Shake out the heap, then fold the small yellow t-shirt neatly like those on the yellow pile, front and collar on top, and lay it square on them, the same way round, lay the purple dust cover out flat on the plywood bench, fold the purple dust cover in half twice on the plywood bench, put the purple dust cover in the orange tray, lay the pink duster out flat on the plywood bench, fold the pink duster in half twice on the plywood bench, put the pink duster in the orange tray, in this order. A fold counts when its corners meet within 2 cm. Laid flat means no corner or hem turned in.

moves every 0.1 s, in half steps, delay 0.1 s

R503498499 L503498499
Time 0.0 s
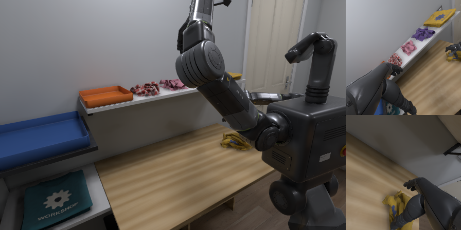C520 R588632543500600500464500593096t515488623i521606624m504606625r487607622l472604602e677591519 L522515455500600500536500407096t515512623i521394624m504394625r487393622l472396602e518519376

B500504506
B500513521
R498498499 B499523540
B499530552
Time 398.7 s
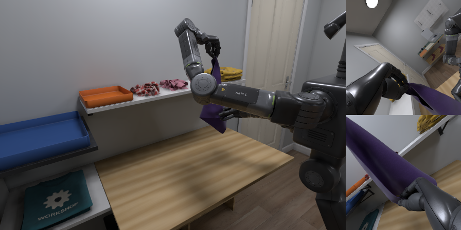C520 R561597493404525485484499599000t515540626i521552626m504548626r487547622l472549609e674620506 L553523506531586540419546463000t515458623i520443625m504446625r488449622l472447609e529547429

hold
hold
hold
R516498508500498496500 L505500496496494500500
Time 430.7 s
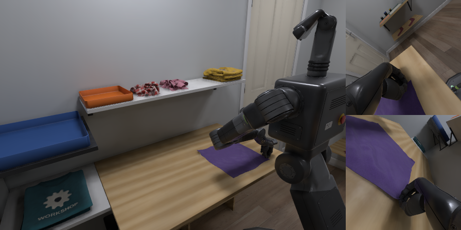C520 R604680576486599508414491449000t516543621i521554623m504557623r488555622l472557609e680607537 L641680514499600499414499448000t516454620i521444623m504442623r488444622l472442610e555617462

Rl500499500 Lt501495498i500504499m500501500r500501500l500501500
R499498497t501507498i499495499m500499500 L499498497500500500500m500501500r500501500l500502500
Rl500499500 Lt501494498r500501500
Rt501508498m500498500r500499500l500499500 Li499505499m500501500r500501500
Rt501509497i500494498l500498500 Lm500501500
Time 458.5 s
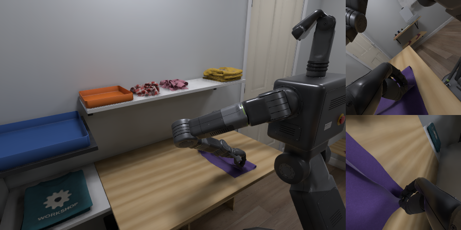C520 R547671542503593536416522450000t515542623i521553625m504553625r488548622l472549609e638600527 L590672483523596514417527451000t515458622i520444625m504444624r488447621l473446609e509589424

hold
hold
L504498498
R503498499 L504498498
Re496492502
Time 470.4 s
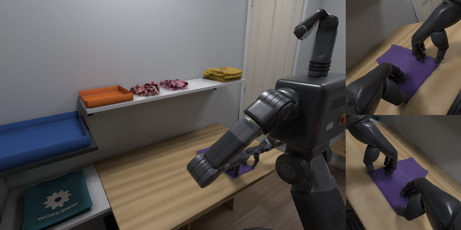C520 R605679492487599491420495560031t515524624i521570625m504570626r487571622l473572610e707628506 L580679479513599508515506401030t515475624i521430625m504430625r488430621l473428610e523612396

R501506503
L499504502t501501500
hold
R501504503t500503500i500499500m500499500r500495500l500495500 Lt500499500i500501500r500504500l500504500
R498504503t501509498i500495499m500497499r500493500l500494500 L500504504t500493499i500504499m500502499r500506500l500506500
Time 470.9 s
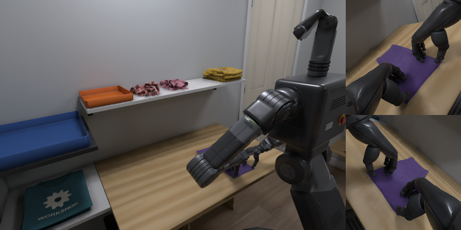C520 R605679493487599491420495560031t515524624i521570625m504570626r487571622l473572610e707628506 L580679479512599508516506401031t515476624i521430625m504430625r488430621l473428610e523612396

R494506506t501516496i500492498m500495498 L499506506t501487497i500508498m500504499
Rt501517495i500492498m500495498l500497499 L498504508t501483496i500509498m500504499
R496504507i500494499m500496499r500498500 L498504508m500504500r500502500l500502500
R496502507m500497500r500498500l500498500 L499502509t500492498i500504499m500504499r500502500l500503500
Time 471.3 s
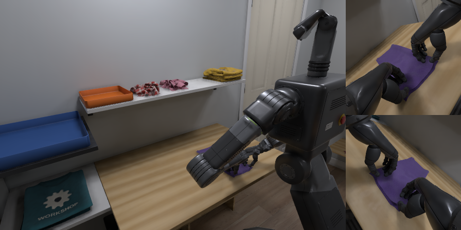C520 R605679493487599492420494560010t516539621i521562623m504566624r487564622l473566609e707629506 L579679480513599508516506401011t516463621i521439624m504434624r488436621l473433610e523613397

R496504507t500503500i500497500m500497500l500498500 L498502508i500503500m500504500r500503500l500504500
R496504507m500497500r500499500l500497500 L499504506t500497500i500503500
R497506505t500503500i500497499r500499500l500497500 L499504506t500497500i500503500m500502500r500502501l500503500
Rm500497500r500498501l500497500 L500506504i500503499m500502500l500503500
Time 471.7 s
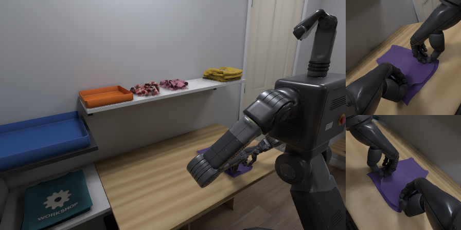C520 R604680494487599492420494560002t517543620i521558623m504561623r487560621l473563609e706629506 L579680481512599509516507401002t516458620i521442624m504439623r488441621l472437610e524613398

Rt500503500i500497500 Lt500496499i500504499m500502500r500502501
Rt500503499r500499501l500498500 Lt500496499i500505499m500502500l500502500
Rt500503499m500498501r500499500l500498500
Rt500504499i499497499r500498500l500498500 Lt500495498m500502500r500501501l500502500
Rt500502499l500498500 Li499505498m500502500
Rt500501500 L499506497t500496499
R505508499502502504500t499498501i501500500m500500501r500501500l500501500 L501508494503500499500t500499500i500502499m500500501r500498500l500499500
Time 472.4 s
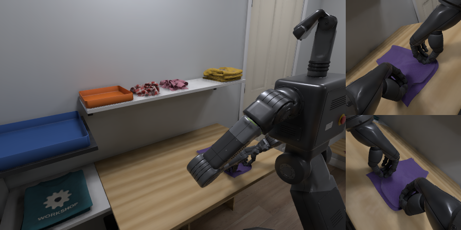C520 R603680494486599492420494560000t517545620i520556623m504558624r487557621l472559609e706629506 L579679482512599509516507401001t516458621i521443624m504441624r488444621l472442610e524613398

R508508495505502508500t499491503i501505501m500503501r500505500l500505500 L501508491509498501500t499507502i500497500m500497501r499494500l500494500
R510508495506502509500t498485504i501510502m500507502r500509500l500508500 L502508489512498500500t499513503i500492501m500494501r500490500l500491500
R510506495506502506500i500507502m500505502r500507500 L503506488509498501500i500493501m500495501r500492501l500493500
R509506496t498481503i500508501m499509502r500508500l500508500 L502504489t499518503i500492501m500492501r500490501l500493500
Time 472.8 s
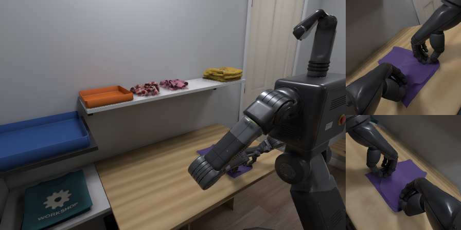C520 R604680494482598496421488560005t517540622i521560624m504560624r488561621l472563609e708629504 L579680481511598515516513402006t516460622i521440624m504439624r488440621l472437610e525614395

R508506495i500502500m499506501r500502500l500503500 L501504491t498518504i500497501r500495500l500497500
R508504498t498476503i500506500m499511501r500506500l500506500 L500504493498500499500t498523503i500495500m500492501r500494500l500494499
R508506498498500496500t497476502m500506500 L500506493496500500500t497523502m500497500r500497500
R507506500t496477501m500502499 Lt496522502i500497500r500498500l500497500
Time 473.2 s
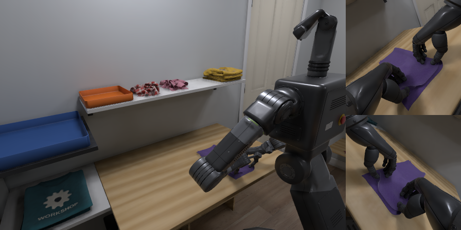C520 R605679493480598497422486561021t518532623i521567625m504569626r487567621l472569609e709629502 L580679480511598517517515403021t518468623i521433625m504431625r488431621l472430609e525614393

Rt494480501 L499506495t495520501
Rt493483501m500498500 Lt494518501
R504508500t496498501i500497500r500496500l500496500 Lt493516501
Rt498509499i500494499m501498500r500495500l500495500 Lt493513501
